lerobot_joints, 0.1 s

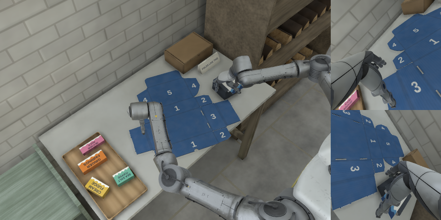R joints 60 57 -62 105 59 -75 39, 679 -262 905, -20 -21 -96, 92 29 -26, 104, tips 9 -10 133, 25 112 135, 7 113 135, -11 113 131. L joints 63 26 -41 56 50 -67 14, 849 190 883, -12 4 -99, -95 30 12, 104, tips 9 10 133, 25 -112 135, 6 -113 135, -11 -113 131. Torso joints 707. Base. Camera 81 634 2173, 46 -37 -81, -67 -74 -4
{"right_j1.pos": 59.5, "right_j2.pos": 57.3, "right_j3.pos": -62.4, "right_j4.pos": 104.5, "right_j5.pos": 58.6, "right_j6.pos": -74.7, "right_j7.pos": 39.3, "right_grip.pos": 100, "right_thumb_x.pos": 8.8, "right_thumb_y.pos": -10.0, "right_thumb_z.pos": 133.1, "right_index_x.pos": 24.9, "right_index_y.pos": 112.3, "right_index_z.pos": 134.9, "right_middle_x.pos": 6.5, "right_middle_y.pos": 112.7, "right_middle_z.pos": 135.3, "right_ring_x.pos": -11.4, "right_ring_y.pos": 113.1, "right_ring_z.pos": 131.3, "left_j1.pos": 63.1, "left_j2.pos": 26.4, "left_j3.pos": -41.4, "left_j4.pos": 55.7, "left_j5.pos": 49.9, "left_j6.pos": -67.2, "left_j7.pos": 14.2, "left_grip.pos": 100, "left_thumb_x.pos": 8.8, "left_thumb_y.pos": 10.0, "left_thumb_z.pos": 133.1, "left_index_x.pos": 24.9, "left_index_y.pos": -112.4, "left_index_z.pos": 134.9, "left_middle_x.pos": 6.5, "left_middle_y.pos": -112.6, "left_middle_z.pos": 135.3, "left_ring_x.pos": -11.3, "left_ring_y.pos": -113.2, "left_ring_z.pos": 131.3, "t1.pos": 706.8, "forward.pos": 0.0, "left.pos": 0.0, "turn_left.pos": 0.0}

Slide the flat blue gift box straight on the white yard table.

{"right_j1.pos": 60.0, "right_j2.pos": 56.7, "right_j3.pos": -64.6, "right_j4.pos": 104.3, "right_j5.pos": 57.6, "right_j6.pos": -73.6, "right_j7.pos": 39.3, "right_grip.pos": 100, "right_thumb_x.pos": 8.8, "right_thumb_y.pos": -9.9, "right_thumb_z.pos": 133.1, "right_index_x.pos": 24.9, "right_index_y.pos": 112.2, "right_index_z.pos": 134.9, "right_middle_x.pos": 6.5, "right_middle_y.pos": 112.7, "right_middle_z.pos": 135.4, "right_ring_x.pos": -11.4, "right_ring_y.pos": 113.0, "right_ring_z.pos": 131.4, "left_j1.pos": 63.1, "left_j2.pos": 26.5, "left_j3.pos": -41.4, "left_j4.pos": 55.8, "left_j5.pos": 49.9, "left_j6.pos": -67.4, "left_j7.pos": 14.2, "left_grip.pos": 100, "left_thumb_x.pos": 8.8, "left_thumb_y.pos": 10.0, "left_thumb_z.pos": 133.1, "left_index_x.pos": 24.9, "left_index_y.pos": -112.4, "left_index_z.pos": 134.9, "left_middle_x.pos": 6.5, "left_middle_y.pos": -112.6, "left_middle_z.pos": 135.3, "left_ring_x.pos": -11.3, "left_ring_y.pos": -113.2, "left_ring_z.pos": 131.3, "t1.pos": 705.9, "forward.pos": -0.1, "left.pos": 0.0, "turn_left.pos": 0.0}
